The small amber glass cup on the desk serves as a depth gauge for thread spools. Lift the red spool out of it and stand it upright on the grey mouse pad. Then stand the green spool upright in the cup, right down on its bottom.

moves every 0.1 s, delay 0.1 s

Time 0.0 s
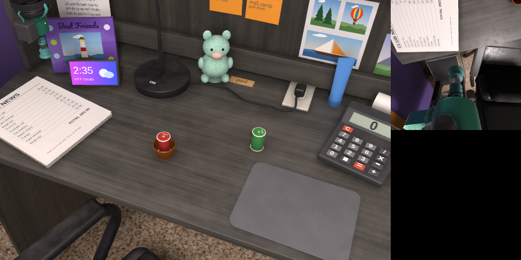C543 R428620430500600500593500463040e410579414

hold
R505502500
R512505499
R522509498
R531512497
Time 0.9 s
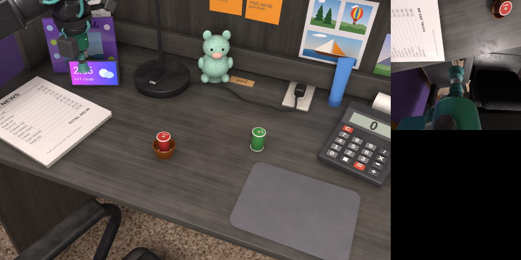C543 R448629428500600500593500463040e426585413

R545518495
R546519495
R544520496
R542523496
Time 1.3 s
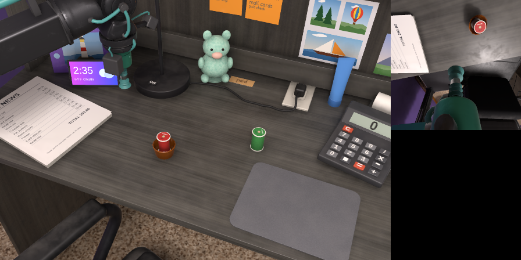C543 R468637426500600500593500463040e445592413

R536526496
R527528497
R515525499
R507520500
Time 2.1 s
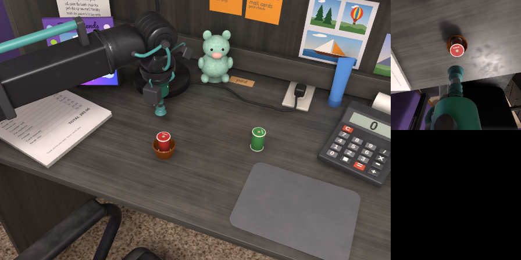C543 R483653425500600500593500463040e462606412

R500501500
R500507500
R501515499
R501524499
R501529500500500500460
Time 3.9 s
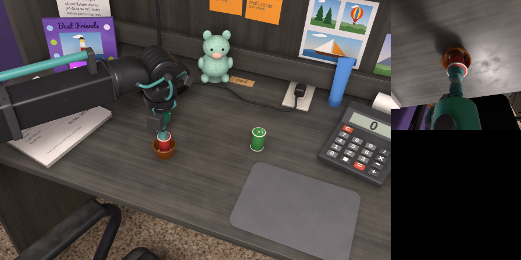C543 R484669425500600500593500463000e462619412

R507462496
R520467488
R534478479
R542490474
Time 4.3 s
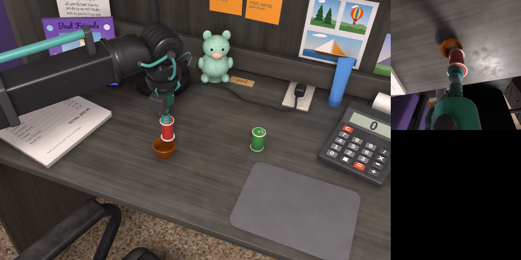C543 R490655421500600500593500463000e470608408

R545496472
R544500473
R544501473
R544500472
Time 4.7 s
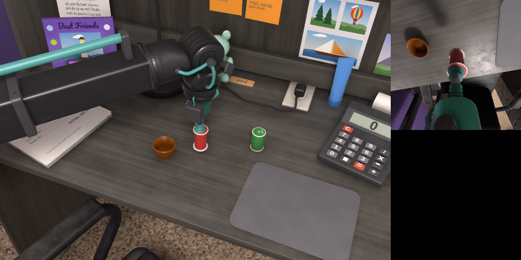C543 R507653411500600500593500463000e484607401

R544500472
R544500473
R544500473
R546501472
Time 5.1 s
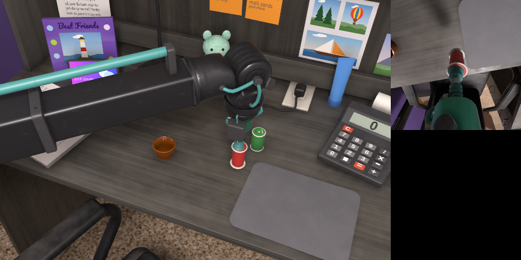C543 R529654397500600500593500463000e508607388

R544505473
R536518477
R529529482
R517533489
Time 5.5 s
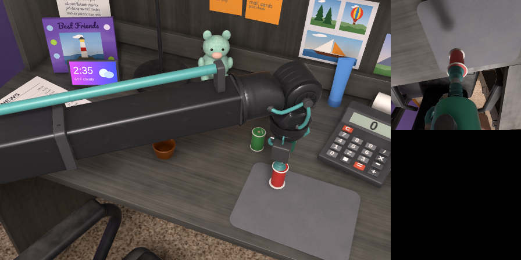C543 R545657387500600500593500463000e521610381

R506529496
R501520500
R500514500
R500509500
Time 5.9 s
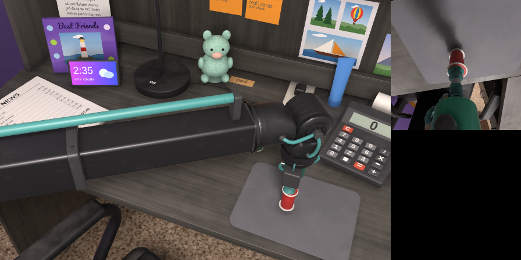C543 R549669384500600500593500463000e525621378

R500505501
R500502501
hold
hold
R500502500500500500530
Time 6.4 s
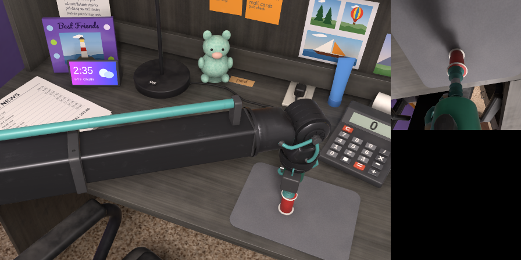C543 R549672384500600500593500463000e525623379

hold
hold
hold
hold
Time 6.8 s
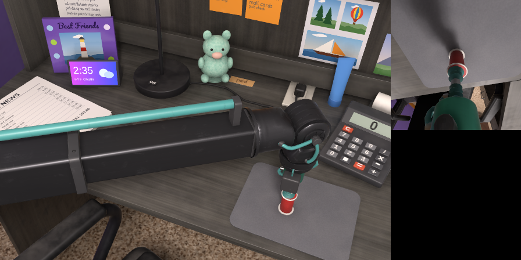C543 R549672384500600500593500463040e525623379

hold
R500500500
R500498500
R500494501
R500487501
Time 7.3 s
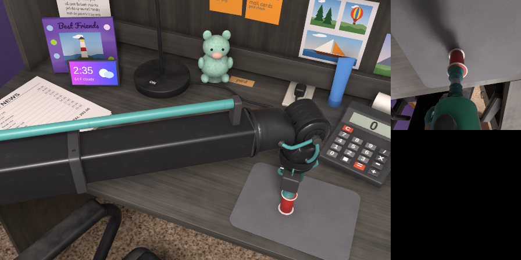C543 R549671385500600500593500463040e525622379

R499478503
R498470508
R495472521
R492483536
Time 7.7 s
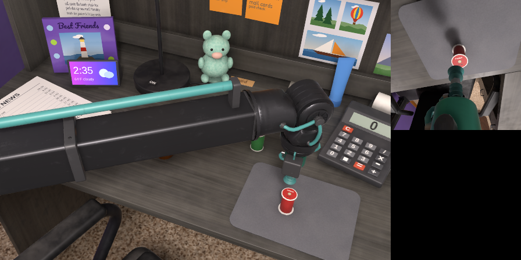C543 R548660389500600500593500463040e524612383

R491493545
R490500548
R490502547
R490503547
